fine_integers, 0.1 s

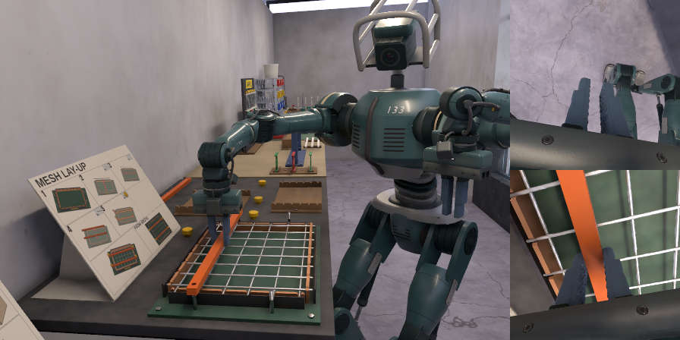R 615 -77 57, 0 0 -100, -70 71 0, 20. L 328 340 164, 0 0 -100, 0 -100 0, 13. Base. Camera 1089 728 436, -58 -79 -22, -80 60 -5
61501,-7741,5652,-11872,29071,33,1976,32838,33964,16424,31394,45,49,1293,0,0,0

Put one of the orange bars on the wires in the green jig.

61502,-7740,4852,-11884,29074,24,48,32842,33941,16411,31394,45,51,1293,-4,-16,-4
